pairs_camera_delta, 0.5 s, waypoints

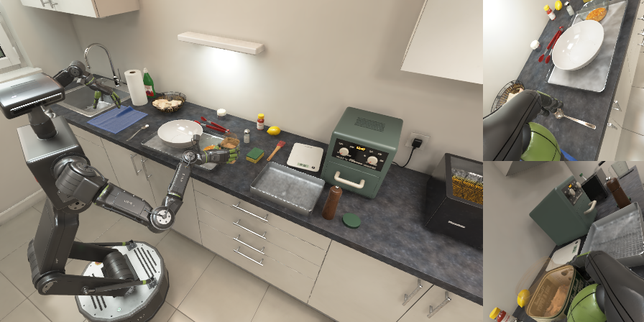R -60 -70 1280, 39 -39 83, 92 26 -31, 73, tips 15 4 125, 21 91 126, 4 92 125, -13 91 122, -28 88 110. L -732 -297 1419, -14 80 58, -92 11 -37, 96, tips 15 12 123, 21 -106 124, 4 -106 125, -13 -107 122, -28 -104 102. Base. Camera 911, 1 -77 -63

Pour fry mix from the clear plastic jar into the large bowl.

R: position x=-3 y=-29 z=-32 rotation rx=+0.0 ry=+0.0 rz=-0.1 grip=-15 thumb thumb_x=+2 thumb_y=+34 thumb_z=-4 index index_x=+0 index_y=-19 index_z=+0 middle middle_x=+1 middle_y=-11 middle_z=-1 ring ring_x=+0 ring_y=-4 ring_z=+0 little little_x=+0 little_y=-1 little_z=+0 | L: position x=+0 y=+0 z=+0 rotation rx=+0.0 ry=+0.0 rz=+0.0 | base forward=+0 left=+0 turn_left=+0.0
